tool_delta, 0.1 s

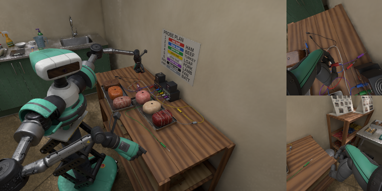R -27 663 514, 30 81 51, 84 3 -54, 11, tips 17 28 106, 17 66 108, 6 44 74, -10 40 66, -21 39 60. L -2 750 1428, 49 85 -21, 49 -46 -74, 0, tips 17 -37 105, 19 -57 108, 6 -44 63, -10 -42 56, -22 -42 51. Base. Camera 905, 0 57 82, 100 0 0

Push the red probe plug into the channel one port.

R500500500500500500501t500500500i500500500m500500500r500500500l500500500 L500501500500500500500t504477485i505524482m500501501r500500500l501501501
